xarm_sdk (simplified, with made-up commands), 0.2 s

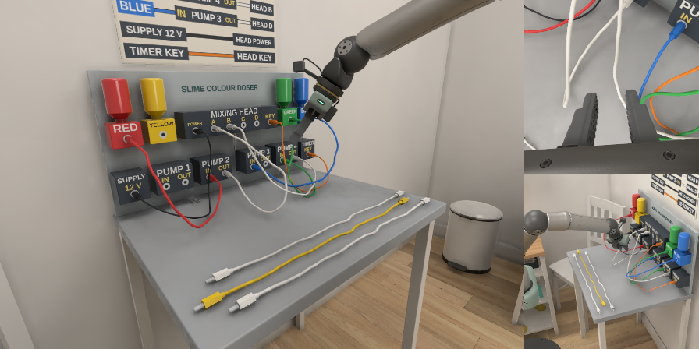R 620 -55 176, 42 38 -82, 67 -74 0, 26. Camera 127 422 287, 77 -58 -28, -61 -79 -4
arm.set_servo_cartesian([619.9, -55.4, 176.1, 179.7, -34.7, 42.5])
arm.set_gripper_position(204)

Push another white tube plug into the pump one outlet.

arm.set_servo_cartesian([593.8, -10.3, 163.9, 180.2, -35.1, 49.7])
